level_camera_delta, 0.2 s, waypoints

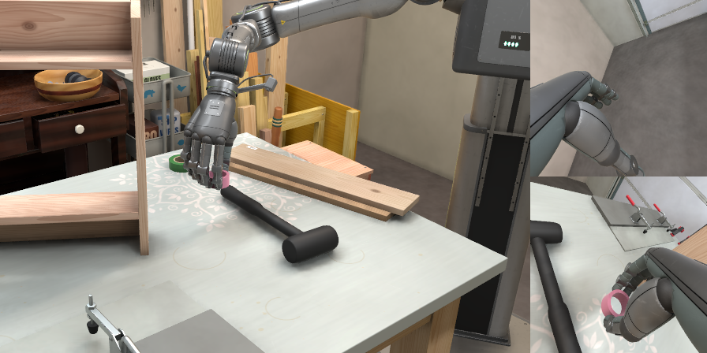R -70 576 1240, 1 100 0, -25 0 -97, 39, tips 18 26 148, 25 83 149, 4 83 149, -15 77 145, -33 79 130. L 963 453 812, 0 100 0, 26 0 97, 114, tips 18 13 147, 25 -124 148, 5 -124 149, -15 -125 145, -33 -123 122. Camera 675, 2 42 91, 100 -4 0

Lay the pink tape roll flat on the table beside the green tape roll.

R436499545500501501485t500514497i500493498m500494498r500501500l500500500 L500500500
